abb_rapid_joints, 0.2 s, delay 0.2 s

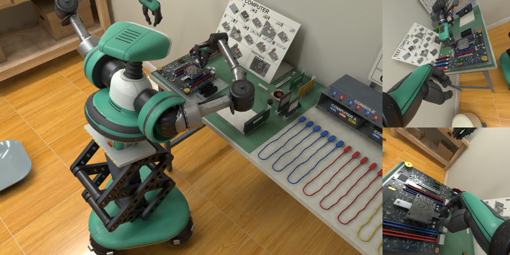R joints 115 29 -87 95 105 -60 -12, 520 60 915, 0 0 -100, 21 98 0, 6, tips 15 34 123, 17 66 125, 7 44 70, -10 40 61, -21 39 55. L joints 28 126 -7 100 158 -70 -63, 455 365 1025, 1 0 -100, -49 87 -1, 13, tips 15 -33 125, 24 -61 126, 7 -61 126, -10 -41 66, -21 -39 59. Torso joints 130. Base. Camera -416 -951 1964, 44 51 -74, 76 -65 -1
T_ROB_R: MoveAbsJ [114.6,28.5,-87.3,94.9,105.3,-59.6,-12.3], vmax, fine, tool0;
T_ROB_R: g_MoveTo 5.9;
T_ROB_R: Set_thumb [15.1,34.3,123.4];
T_ROB_R: Set_index [17.1,66.5,125.4];
T_ROB_R: Set_middle [6.6,44.0,69.6];
T_ROB_R: Set_ring [-9.6,39.9,61.2];
T_ROB_R: Set_little [-20.9,39.1,54.9];
T_ROB_L: MoveAbsJ [27.8,126.1,-7.3,99.7,158.2,-70.2,-63.1], vmax, fine, tool0;
T_ROB_L: g_MoveTo 13.1;
T_ROB_L: Set_thumb [15.4,-32.6,124.7];
T_ROB_L: Set_index [24.0,-60.9,126.1];
T_ROB_L: Set_middle [6.7,-60.6,125.5];
T_ROB_L: Set_ring [-9.7,-40.6,66.0];
T_ROB_L: Set_little [-21.4,-39.5,59.5];
Set_torso [129.6];
Set_base [0.0,0.0,0.0];

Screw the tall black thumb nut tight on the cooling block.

T_ROB_R: MoveAbsJ [128.4,26.1,-99.3,108.0,78.0,-61.4,57.3], vmax, fine, tool0;
T_ROB_R: g_MoveTo 0.0;
T_ROB_R: Set_thumb [16.4,45.9,119.6];
T_ROB_R: Set_index [18.2,49.6,120.2];
T_ROB_R: Set_middle [6.6,44.1,65.2];
T_ROB_R: Set_ring [-9.6,39.9,58.2];
T_ROB_R: Set_little [-21.0,40.0,52.6];
T_ROB_L: MoveAbsJ [27.7,126.1,-7.3,99.8,158.2,-70.1,-63.1], vmax, fine, tool0;
T_ROB_L: g_MoveTo 13.7;
T_ROB_L: Set_thumb [15.4,-32.2,124.7];
T_ROB_L: Set_index [24.0,-60.8,126.1];
T_ROB_L: Set_middle [6.8,-59.9,125.6];
T_ROB_L: Set_ring [-9.7,-40.6,66.1];
T_ROB_L: Set_little [-20.9,-39.5,59.2];
Set_base [0.1,-0.1,0.0];
